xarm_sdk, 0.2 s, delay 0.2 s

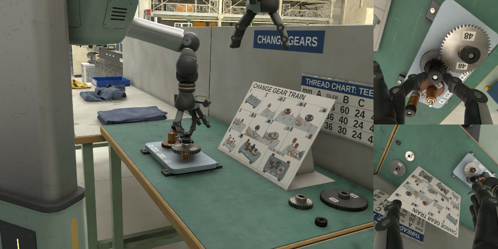R 376 -397 422, 0 0 -100, 0 100 0, 126, tips 0 -75 145, 23 74 147, 0 74 147, -23 74 147. L 443 -137 105, 0 0 -100, -96 26 0, 27, tips 0 23 145, 23 -100 131, 0 -22 147, -23 -102 130. Base. Camera -683 -658 450, 88 41 -25, 42 -91 2
right.set_servo_cartesian([375.6, -397.4, 422.0, 179.9, -0.2, -180.0])
right.set_gripper_position(850)
right.move_thumb(0.0, -75.3, 145.1)
right.move_index(23.0, 73.6, 146.7)
right.move_middle(0.0, 73.6, 146.7)
right.move_ring(-23.0, 73.6, 146.7)
left.set_servo_cartesian([442.7, -136.7, 104.7, -179.7, 0.0, -105.4])
left.set_gripper_position(185)
left.move_thumb(0.0, 22.7, 145.0)
left.move_index(23.0, -100.1, 131.4)
left.move_middle(0.0, -22.5, 147.1)
left.move_ring(-23.0, -101.8, 129.7)
base.move(0.0, 0.0, 0.0)

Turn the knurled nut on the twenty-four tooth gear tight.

right.set_servo_cartesian([375.5, -397.7, 421.9, 179.9, -0.2, -180.0])
left.set_servo_cartesian([442.5, -136.3, 104.6, -179.9, 0.1, -112.0])
left.set_gripper_position(50)
left.move_thumb(0.0, 2.0, 136.4)
left.move_index(23.0, -92.0, 138.1)
left.move_middle(0.0, 9.4, 132.1)
left.move_ring(-23.0, -92.6, 137.2)
